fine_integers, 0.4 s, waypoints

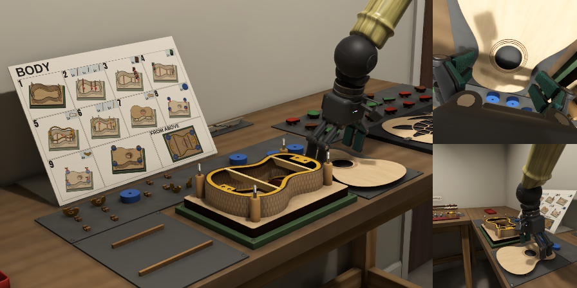R 555 -351 911, 21 -5 -98, 23 97 0, 111. Base. Camera -67 938 1437, 56 -76 -33, -82 -58 -4
55524,-35132,91149,3379,29015,-365,11120,0,0,0

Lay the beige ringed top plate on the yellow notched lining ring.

55608,-35286,90054,3365,29007,-355,11122,-9,0,-4
